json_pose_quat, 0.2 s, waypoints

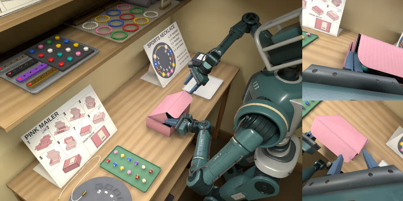R 457 -67 206, 42 26 -87, 77 -61 19, 60. L 471 124 102, 96 4 -27, 6 -100 7, 2. Base. Camera 30 980 1098, 40 -63 -66, -84 -54 0
{"right": {"position": [0.457, -0.067, 0.206], "rotation": [0.019, -0.861, -0.442, -0.252], "gripper": 0.060}, "left": {"position": [0.471, 0.124, 0.102], "rotation": [0.012, 0.797, 0.045, 0.602], "gripper": 0.002}, "base": [0.000, 0.000, 0.000]}

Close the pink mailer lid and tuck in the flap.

{"right": {"position": [0.466, -0.024, 0.207], "rotation": [0.028, -0.815, -0.565, -0.125], "gripper": 0.074}, "left": {"position": [0.471, 0.124, 0.101], "rotation": [0.014, 0.797, 0.047, 0.602], "gripper": 0.000}}
